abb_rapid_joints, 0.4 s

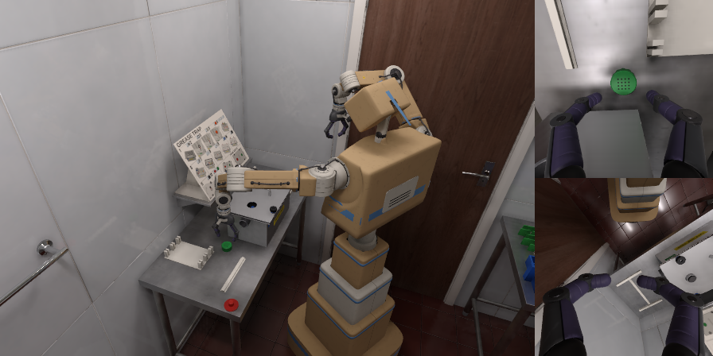R joints 136 10 -102 93 -84 44 86, 349 -117 431, 0 0 -100, 9 100 0, 33, tips 0 -25 130, 0 24 130. L joints 90 53 -126 73 -54 9 -34, 391 489 73, 0 0 -100, 84 54 0, 64, tips 0 40 146, 0 -40 146. Torso joints 576. Base. Camera -677 1007 1173, 68 -48 -55, -57 -82 0
T_ROB_R: MoveAbsJ [135.9,9.5,-102.2,93.4,-83.9,44.2,86.4], vmax, fine, tool0;
T_ROB_R: g_MoveTo 32.6;
T_ROB_R: Set_thumb [0.0,-24.7,130.4];
T_ROB_R: Set_index [0.0,24.5,130.5];
T_ROB_L: MoveAbsJ [89.7,52.5,-126.3,73.0,-54.2,9.5,-33.7], vmax, fine, tool0;
T_ROB_L: g_MoveTo 63.6;
T_ROB_L: Set_thumb [0.0,40.5,146.3];
T_ROB_L: Set_index [0.0,-39.7,146.3];
Set_torso [575.8];
Set_base [0.0,0.0,0.0];

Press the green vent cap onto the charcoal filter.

T_ROB_R: g_MoveTo 32.4;
T_ROB_R: Set_index [0.0,24.3,130.4];
T_ROB_L: MoveAbsJ [84.3,50.5,-126.1,68.4,-50.0,10.0,-34.6], vmax, fine, tool0;
T_ROB_L: Set_index [0.0,-40.5,146.2];
Set_base [0.0,-0.1,0.0];
